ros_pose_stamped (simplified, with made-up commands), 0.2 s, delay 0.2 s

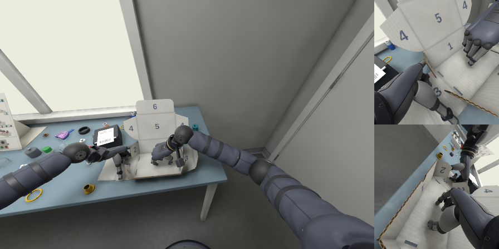R 480 73 18, 12 0 -99, 3 100 0, 30, tips 15 15 124, 16 77 125, 6 44 75, -10 40 66, -21 39 60. L 498 233 12, -18 -35 -92, -94 35 5, 96, tips 29 32 113, 22 -145 95, 6 -44 74, -10 -40 66, -20 -41 98. Base. Camera 132 -9 550, 76 -8 -65, -10 -99 0
right_pose: {position: {x: 0.4798, y: 0.0732, z: 0.0175}, orientation: {x: 0.013, y: 0.998, z: -0.002, w: 0.059}}
right_gripper: {position: 0.0299}
right_thumb: {thumb_x: 0.0152, thumb_y: 0.0152, thumb_z: 0.1243}
right_index: {index_x: 0.0157, index_y: 0.0766, index_z: 0.1249}
right_middle: {middle_x: 0.0065, middle_y: 0.0436, middle_z: 0.0746}
right_ring: {ring_x: -0.0100, ring_y: 0.0403, ring_z: 0.0664}
right_little: {little_x: -0.0213, little_y: 0.0392, little_z: 0.0601}
left_pose: {position: {x: 0.4983, y: 0.2326, z: 0.0117}, orientation: {x: 0.562, y: -0.802, z: 0.093, w: 0.180}}
left_gripper: {position: 0.0960}
left_thumb: {thumb_x: 0.0293, thumb_y: 0.0322, thumb_z: 0.1130}
left_index: {index_x: 0.0223, index_y: -0.1448, index_z: 0.0954}
left_middle: {middle_x: 0.0062, middle_y: -0.0436, middle_z: 0.0745}
left_ring: {ring_x: -0.0099, ring_y: -0.0399, ring_z: 0.0659}
left_little: {little_x: -0.0204, little_y: -0.0411, little_z: 0.0978}
base: {forward: 0.0000, left: 0.0000, turn_left: 0.000}

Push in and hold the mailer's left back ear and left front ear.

right_pose: {position: {x: 0.4790, y: 0.0712, z: 0.0020}, orientation: {x: 0.013, y: 0.998, z: -0.014, w: 0.052}}
right_gripper: {position: 0.0378}
right_thumb: {thumb_x: 0.0169, thumb_y: 0.0143, thumb_z: 0.1246}
right_index: {index_x: 0.0156, index_y: 0.0905, index_z: 0.1259}
right_middle: {middle_x: 0.0057, middle_y: 0.0434, middle_z: 0.0739}
right_little: {little_x: -0.0214, little_y: 0.0391, little_z: 0.0597}
left_pose: {position: {x: 0.4812, y: 0.2253, z: 0.0127}, orientation: {x: 0.571, y: -0.793, z: 0.118, w: 0.178}}
left_thumb: {thumb_x: 0.0285, thumb_y: 0.0327, thumb_z: 0.1133}
left_index: {index_x: 0.0341, index_y: -0.1452, index_z: 0.0938}
left_middle: {middle_x: 0.0063, middle_y: -0.0436, middle_z: 0.0746}
left_ring: {ring_x: -0.0099, ring_y: -0.0401, ring_z: 0.0660}
left_little: {little_x: -0.0202, little_y: -0.0411, little_z: 0.0978}
